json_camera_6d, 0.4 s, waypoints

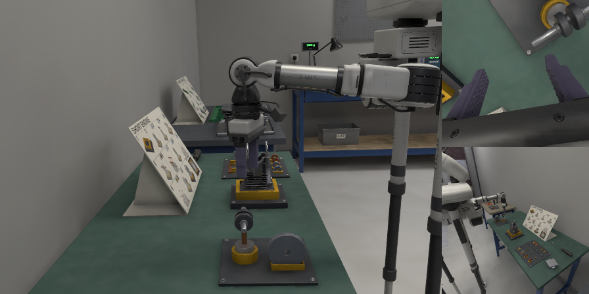R 64 49 966, 4 97 24, -41 23 -88, 70. Base. Camera 1290, -4 -97 -23
{"arm": {"position": [0.064, 0.049, 0.966], "rotation": [0.913, 0.061, -0.403, -0.406, 0.233, -0.884], "gripper": 0.070}, "base": [0.000, 0.000, 0.000]}

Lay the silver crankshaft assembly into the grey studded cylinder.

{"arm": {"position": [0.051, 0.088, 0.887], "rotation": [0.997, -0.023, -0.073, -0.065, 0.233, -0.970], "gripper": 0.070}, "base": [0.000, 0.000, 0.000]}
